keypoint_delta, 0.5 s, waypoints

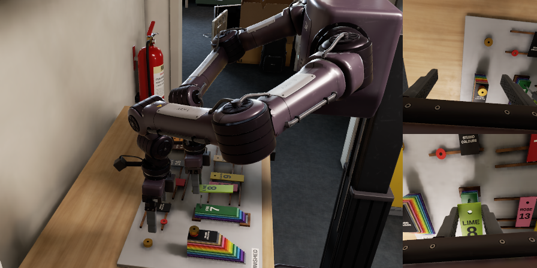R 9 769 1005, 8 99 -10, 13 9 99, 39. L -92 698 801, 0 100 0, 12 0 99, 110. Base. Camera 1632, 1 50 86, 100 -3 0

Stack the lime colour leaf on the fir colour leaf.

R512514491502500506500499492 L500500500 B500500500
